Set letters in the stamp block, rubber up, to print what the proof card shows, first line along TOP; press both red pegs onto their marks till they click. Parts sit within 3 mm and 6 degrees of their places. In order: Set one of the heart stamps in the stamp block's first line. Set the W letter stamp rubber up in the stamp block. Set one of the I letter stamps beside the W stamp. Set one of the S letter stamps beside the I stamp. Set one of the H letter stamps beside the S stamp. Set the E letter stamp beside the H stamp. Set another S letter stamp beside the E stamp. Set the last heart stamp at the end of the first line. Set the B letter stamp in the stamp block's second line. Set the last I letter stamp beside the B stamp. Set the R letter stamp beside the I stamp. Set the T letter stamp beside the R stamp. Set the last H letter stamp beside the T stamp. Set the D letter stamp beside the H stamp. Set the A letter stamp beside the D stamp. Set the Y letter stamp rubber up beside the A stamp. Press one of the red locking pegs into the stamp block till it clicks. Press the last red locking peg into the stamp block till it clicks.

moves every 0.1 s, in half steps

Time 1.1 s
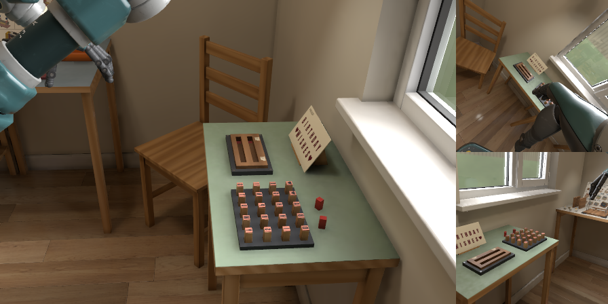C532 R427586464500600500590500543096t515488623i521606624m504606625r487607622l472604602e470524407

R498500500
B501502505
B503508518
R496500503 B505517536
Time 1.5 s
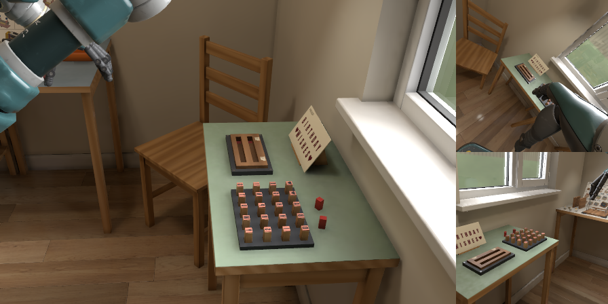C532 R425586467500600500589500545096t515488623i521606624m504606625r487607622l472604602e470524410

B507525553
B508530564
B509533570
B509532570
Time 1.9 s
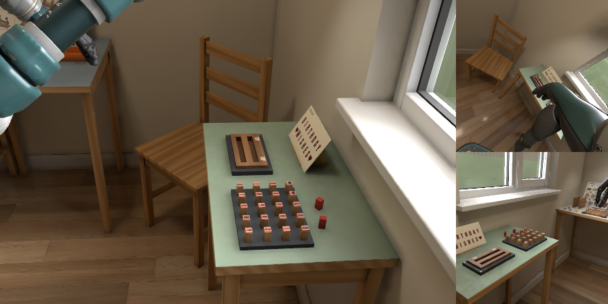C532 R410586489500600500580500561096t515488623i521606624m504606625r487607622l472604602e465524438

B508529564
B507524552
B505517536
B502508517
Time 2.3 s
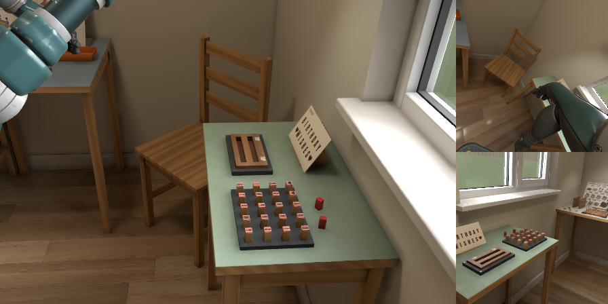C532 R396586502500600499571500571096t515488623i521606624m504606625r487607622l472604602e457524462

hold
hold
hold
hold
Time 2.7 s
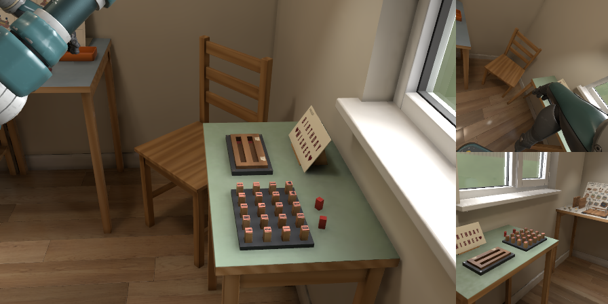C532 R397586501500600500571500571096t515488623i521606624m504606625r487607622l472604602e457524462

hold
hold
hold
hold
hold
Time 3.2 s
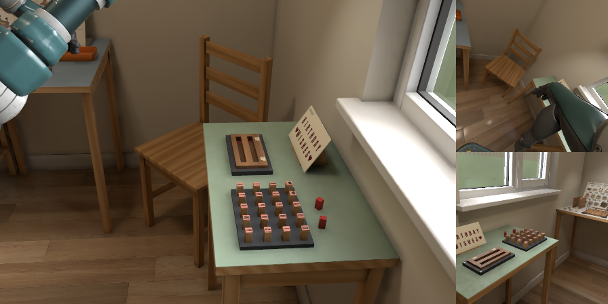C532 R397586502500600500571500571096t515488623i521606624m504606625r487607622l472604602e457524462

Ri498500500m500487500r500495501
Ri496500500m500461491r500472499l501485506
Ri495500500m501444468r501440477l505454502
Rm502455454r502442452l507437477
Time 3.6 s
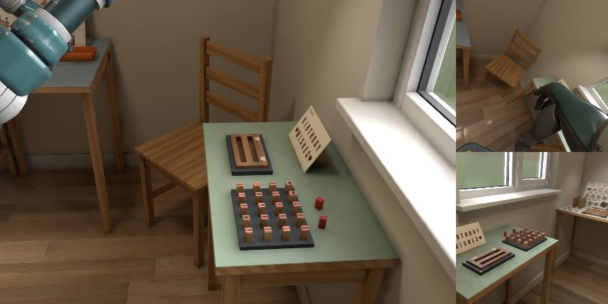C532 R397586502500600500571500571077t515488623i517605624m505555604r485557610l473570608e457524462

Ri498500500m502479461r505468448l506454454
Rm501495480r502494469l504483458
Rr500500490l501500481
Rr500500498l500502495
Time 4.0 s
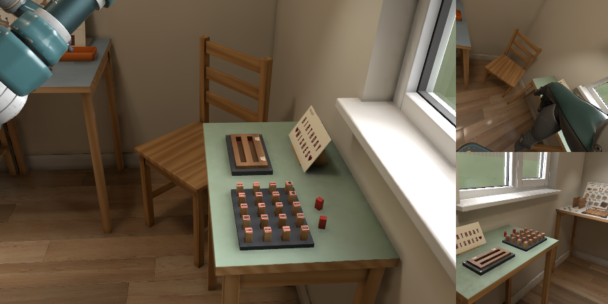C532 R397586502500600500571500571072t515488623i515605624m506544575r490540567l479538562e457524462

R504502497t500504501i500496501r500500499l501501497
R518506495500502500500t500510501i500490501e511486476
R537510491500504500500t500512501i500489501r500500499e522482458
R560516483500506500500t500513500i500487500e541496446
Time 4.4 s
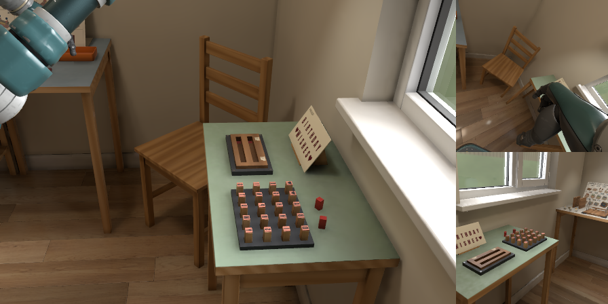C532 R402587501500600500572500569055t515499624i515594625m506544575r490540566l479539559e459522458

R580522478500508500500t500512500i500487500
R596526476500512500500t500513500i500487500
R602526475500514500500t500514500i500487500
R602528475500514498500t500512500i500488500
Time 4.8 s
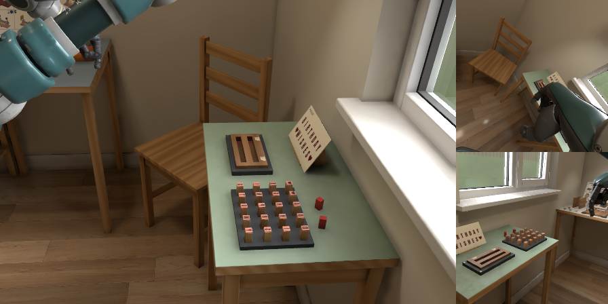C532 R422593496499600500577501563030t515515624i515577625m506544575r490540566l479539559e473527444

R600528476500516498500t500510500i500488500
R598528476500516498500t500508500i500490500
R600526476500516498500t500509500i500496500
R600526476500518498500t500503500i500497500e537540408
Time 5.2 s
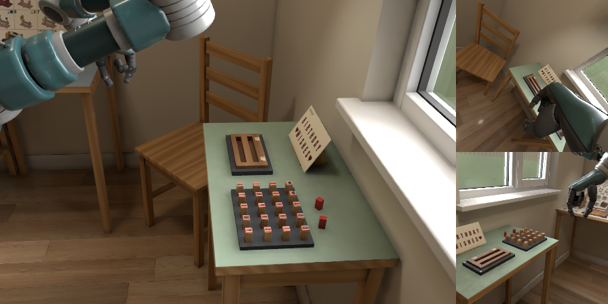C532 R443599491499600500584501554014t515526624i516567625m506544575r490540566l479539559e484536427

R602528475500518498500t500504500e527538409
R600528476500518498500t500505499i500493499m500500499e520538414
R600526476500518498500t500501500i500499500m500500499
R600526478502518500500t499500500m500499500
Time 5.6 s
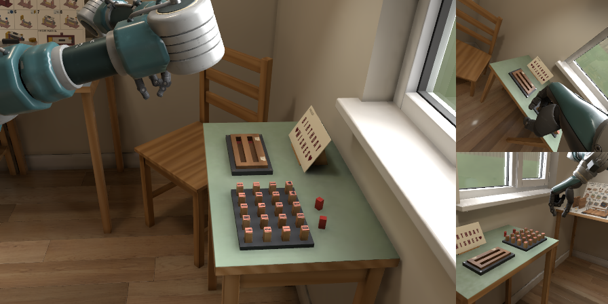C532 R465604486499600499590501543010t515529624i516563625m506544574r490540566l479539559e488544410

R602528477502518500500i499502500m500500501
R602528475500520498500i499501500
R600526476500518498500
R600528476500518498500t501500500
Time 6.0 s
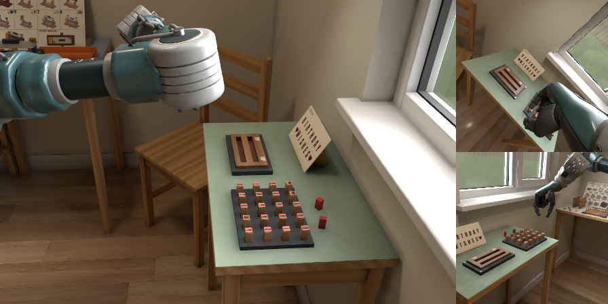C532 R486610481499600500595501531011t515528624i515565625m506544575r490540566l479539559e489552397

R600530476500518498500
R600532476500516498500
R598532478502516498500
R598536478502516498500
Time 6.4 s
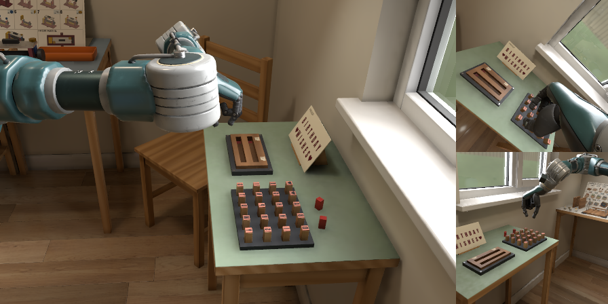C532 R507617476499600500598501520011t515528624i515565625m506544575r490540566l479539559e489558390

R596538478500514498500e498514488
R594544476500512498500e499512496
R588546479502512498500
R578550481502510500500
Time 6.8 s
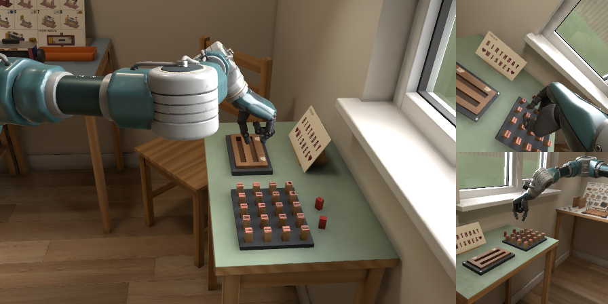C532 R526627472499600500599501511011t515528624i515565625m506544575r490540566l479539559e489561388

R564544485500506500500
R545532489
R525518494
R510508499
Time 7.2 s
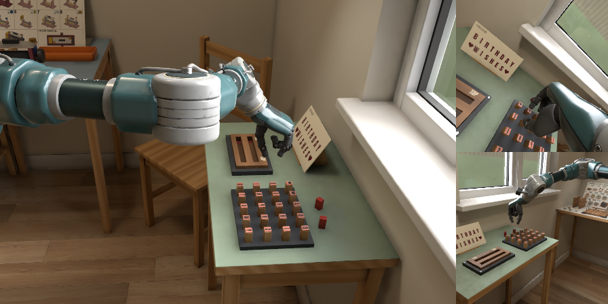C532 R535633470499600499600501509011t515528624i515565625m506544575r490540566l479539559e489564390

hold
hold
R496498501
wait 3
R494496499
hold
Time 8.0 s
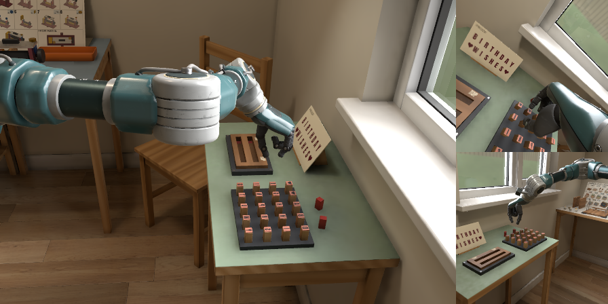C532 R535633470499600500600501509011t515528624i515565625m506544575r490540566l479539559e489564390

hold
hold
R508512503
R521526503
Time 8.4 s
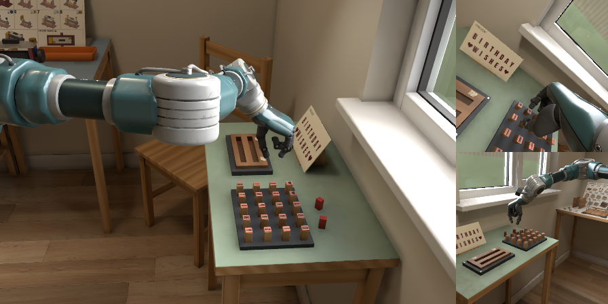C532 R536634470500600500600500509011t515528624i515565625m506544575r490540566l479539559e489564390

R537548505500502500500
R547566503e509520535
R543578504e510524539
R531578504
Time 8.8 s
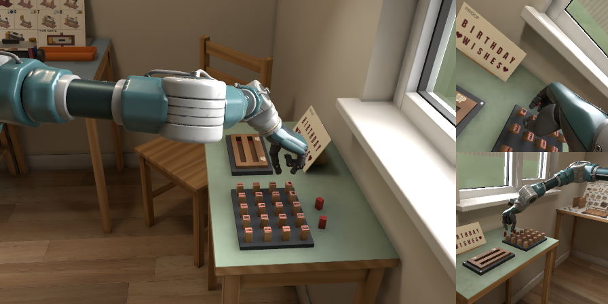C532 R545648471499600500600501508011t515528624i515565625m506544575r490540566l479539559e491568396

R514564502502500498500
R502544500
R498520498
hold
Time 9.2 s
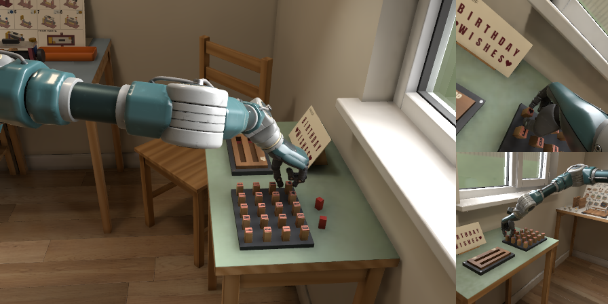C532 R547656471500600500600500508011t515528624i515565625m506544575r490540566l479539559e491573399

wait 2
R498498498
R500498498
hold
R500498500
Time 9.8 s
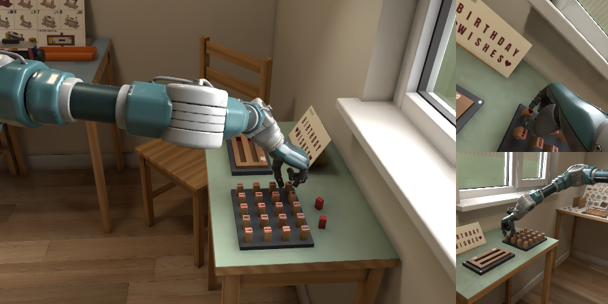C532 R547656471500600500600500508011t515528624i515565625m506544575r490540566l479539559e491573399

hold
hold
hold
Rt500505500i501496500
hold
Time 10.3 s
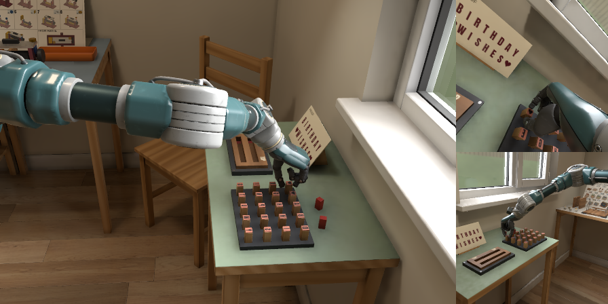C532 R547656471500600500600500508008t515531624i516563625m506544575r490540566l479539559e491573400

Rt499505500i500496500
Rt500504500i500496500
Rt500502499i500498499
Rt501505498i501494498m500500498r500501498l500500499
Rt501508497i501492497m500500497r500500497l500500497
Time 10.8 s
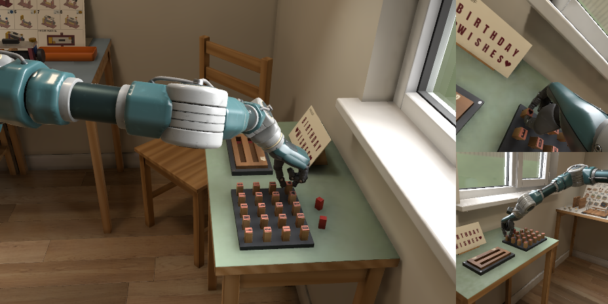C532 R547656471500600500600500508004t515533624i516561625m506544574r490540566l479539559e491573400

Rm500500497r500500497
R496490499m500500497r500500497l501500497
R496476499m500500497r500500497
R494454503m500500497r500500497l500500498
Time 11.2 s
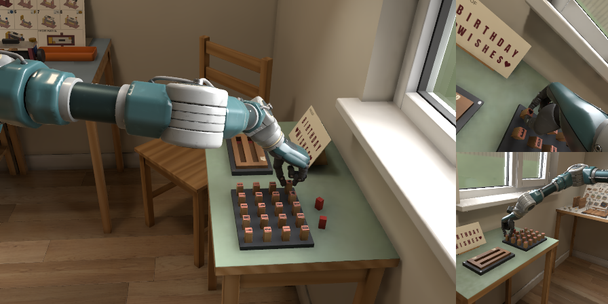C532 R547654471500600500600500508004t515534624i516560625m506544570r490540562l479539555e491572399

R491434509m500500497r500500497l500500498
R477432525
R458448548m500500497r500501497l500501498
R442470571
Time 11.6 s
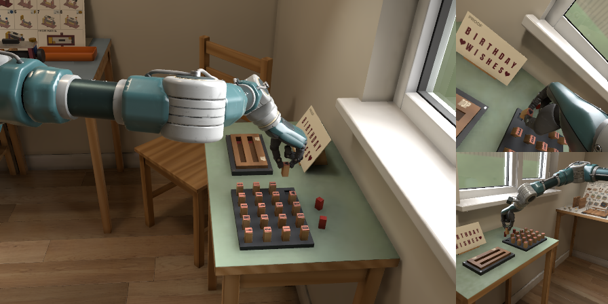C532 R543642476500600501600500508004t515534624i516560625m506544567r491540558l479540553e491568399

R433486582m500500497l500501498
R429494585m500500497r499501499e504486572
R427496583e501484577
R432498578e499490577
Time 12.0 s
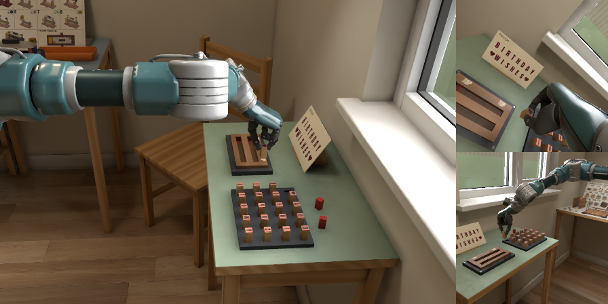C532 R530640493500600500600500508004t515534624i516560625m507544564r490541557l478541551e492566412

R437506570m500501499r500502499l500501499
R451516554500500502500
R466536529
R481538509
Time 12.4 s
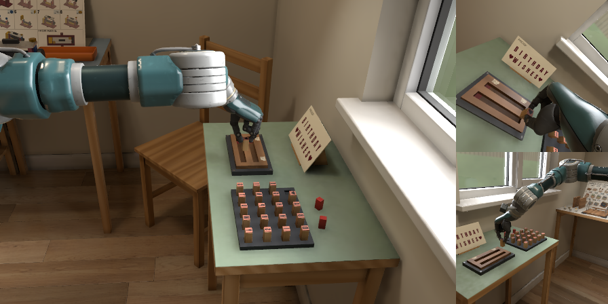C532 R520644504499600500600501508004t515534624i516560625m507545563r490543556l478542550e491568423

R492534497
R495522495
hold
hold
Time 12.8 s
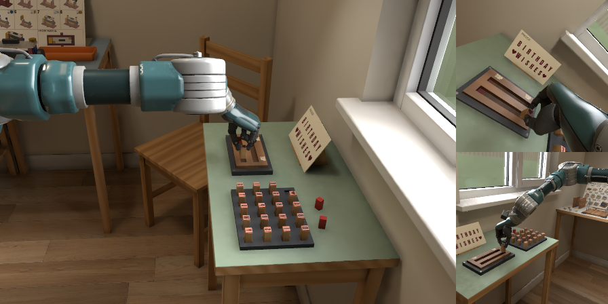C532 R519649503499600500600501508004t515534624i516560625m507545563r490543556l478542550e491571424

R498498500
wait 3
R496500501500500498500
R496502501501500494500
R496506501
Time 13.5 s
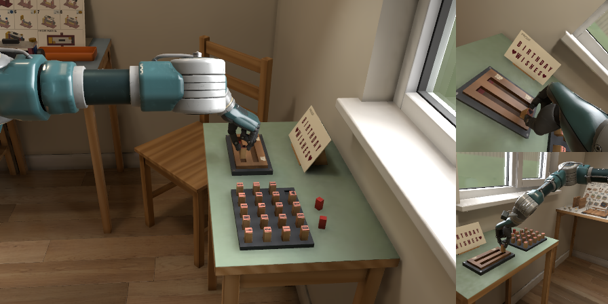C532 R519650503501600500600499508004t515534624i516560625m507545563r490543556l478542550e491571424

R496508499499500496500
R498510498
R498510500
R498510500
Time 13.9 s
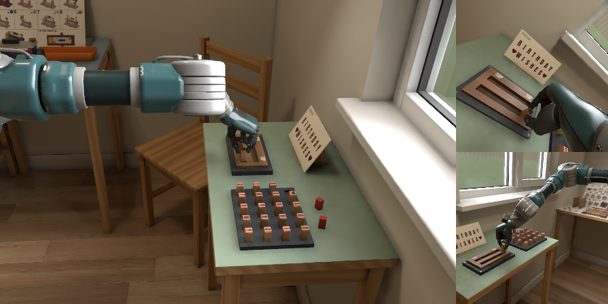C532 R519652503502600500600498508004t515534624i516560625m507545563r490543556l478542550e491572424

R498508498
R497508494
R497508492
R497508492
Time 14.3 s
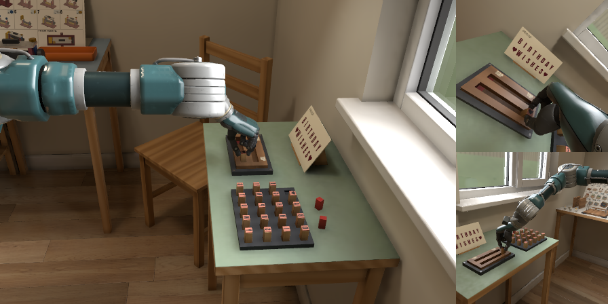C532 R519654502503600500600497508004t515534624i516560625m507545563r490543556l478542550e491573424

R497508494
R498508498e499500506
hold
hold
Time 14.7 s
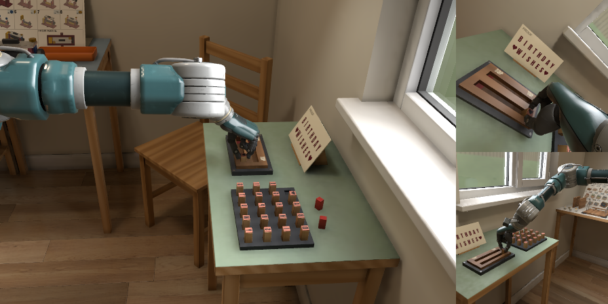C532 R519655502502600500600498508004t515534624i516560625m507545563r490543556l478542550e491573424

hold
Rt500506499
Rt500503499i501496499
Rt500500499i500501500
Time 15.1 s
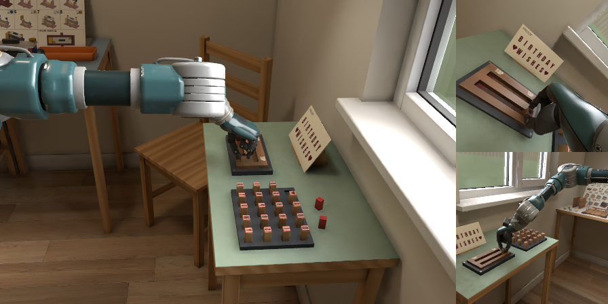C532 R519655502503600500600498508004t515534624i516560625m507545563r490543556l478542550e491573424

Rt500499500
Rt500498500i499502500
hold
Ri500501500
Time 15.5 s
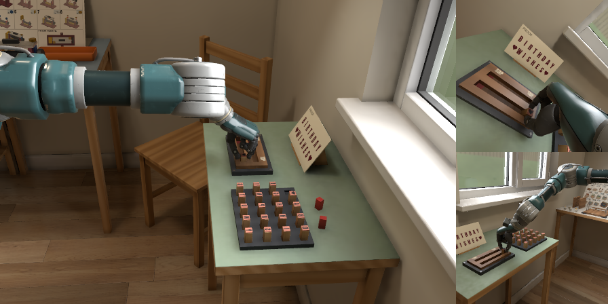C532 R519655502502600500600498508008t515532624i515563625m507545563r490543556l478542550e491573424

R498488498t500499500m500500502r500499502l500499501
R498474498t500498500i500501500m500498504r500498504l500499503
R498458486i500501500m500499507r500497505l501498506
R495454468i500501500m500499504r500499506l500499504
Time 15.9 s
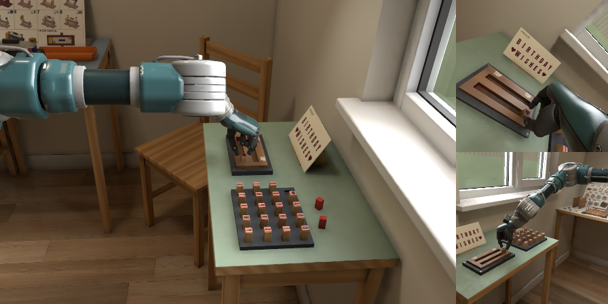C532 R519651501502600500600498509009t515530624i515564625m507544567r490541560l478540554e491571422

R497462438
R497480411t500499500m500500502r500500504l500500502
R499494393500500502500r500500502
R496498389r500500502
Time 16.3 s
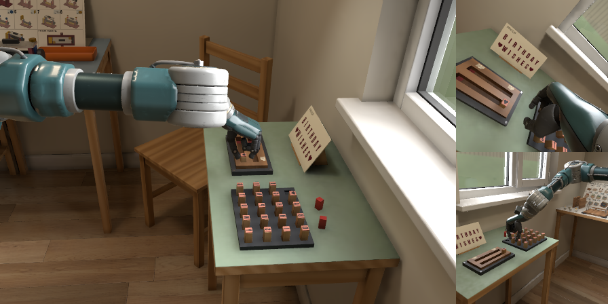C532 R519646485502600500600498508010t515529624i515565625m507543570r490540565l478540557e492569405

R494500390m500500502l501500502
R494500390498500502500t500500501
R496500387m499500502
R498500387m499500502l500499501
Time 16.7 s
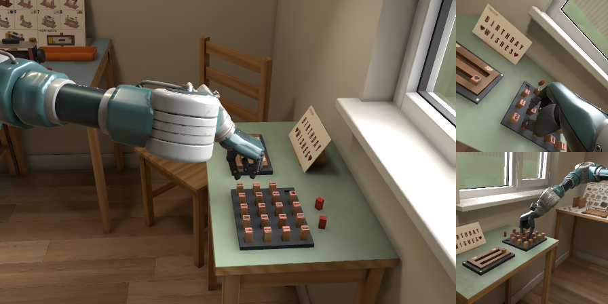C532 R519647462501600500600499509011t515529624i515565625m507543572r490541566l479540559e487569382

R496502389m500500502
R495504396e448500402
R496514414500500502500
R497530440
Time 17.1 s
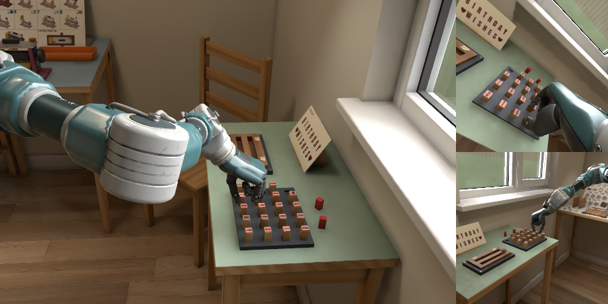C532 R518648441501600500600499509010t515529625i515565625m507543574r490541566l479539560e477569363

R497542466
R498540488
R498528498
hold
